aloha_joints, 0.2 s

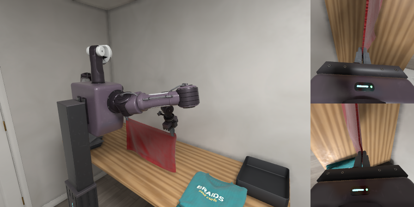R joints 122 68 -126 132 -68 -13 -120, 427 -259 311, 33 0 -94, 94 0 33, 3. L joints 121 61 -125 132 -67 -12 -113, 427 228 311, 33 -1 -94, -94 0 -33, 3. Torso joints 885. Base. Camera -413 -844 779, 73 64 -24, 66 -75 0
[2.107, 1.062, -2.189, 2.307, -1.162, -0.217, -1.973, 0.03, 2.124, 1.189, -2.201, 2.300, -1.190, -0.220, -2.100, 0.03, 0.885, 0.000, 0.000, 0.000]

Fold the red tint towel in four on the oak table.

[2.074, 1.036, -2.186, 2.259, -1.144, -0.216, -1.996, 0.00, 2.082, 1.157, -2.192, 2.252, -1.170, -0.224, -2.118, 0.00, 0.885, 0.000, 0.000, 0.000]
